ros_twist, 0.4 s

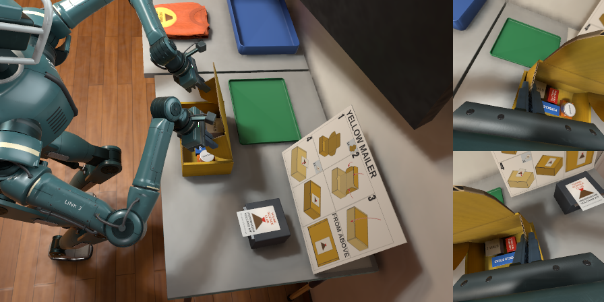R 553 -116 175, 63 -2 -77, -5 -100 -2, 3. L 549 100 172, 63 5 -78, 12 -99 3, 3. Base. Camera 427 -672 1060, 16 51 -85, 99 -11 12

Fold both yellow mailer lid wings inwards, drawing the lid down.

right_twist: {linear: {x: -0.052, y: 0.000, z: -0.056}, angular: {x: 0.05, y: -0.33, z: -0.02}}
right_gripper: {position: 0.004}
left_twist: {linear: {x: -0.051, y: -0.003, z: -0.056}, angular: {x: -0.03, y: -0.33, z: 0.02}}
left_gripper: {position: 0.004}
cmd_vel: {linear: {x: 0.000, y: 0.000}, angular: {z: 0.000}}
